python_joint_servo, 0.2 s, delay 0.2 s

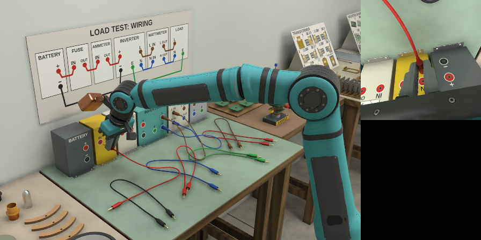R joints -5 10 94 -10 52 24, 847 42 100, 41 -10 -91, 24 97 1, 11. Camera 106 1005 742, 40 -82 -42, -90 -44 0
arm.servo_j([-0.091, 0.181, 1.637, -0.169, 0.909, 0.410])
arm.gripper.move(0.011)

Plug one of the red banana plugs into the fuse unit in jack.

arm.servo_j([-0.083, 0.212, 1.602, -0.203, 0.919, 0.467])
arm.gripper.move(0.000)
